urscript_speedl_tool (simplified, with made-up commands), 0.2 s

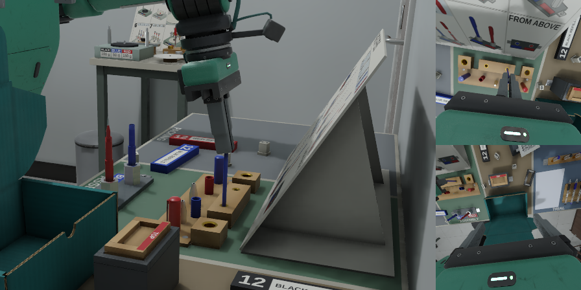R -171 16 528, 0 100 0, -24 0 -97, 110. L 17 218 743, 20 98 -6, -28 0 -96, 4. Camera 1156, 1 28 96, 100 -4 0

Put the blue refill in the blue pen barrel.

right: speedl(in_tool([0.000, 0.000, 0.000, 0.00, 0.00, 0.00]), a=5)
right: rq_move(0)
left: speedl(in_tool([0.031, 0.000, -0.128, 0.00, 0.00, 0.00]), a=5)
left: rq_move(255)
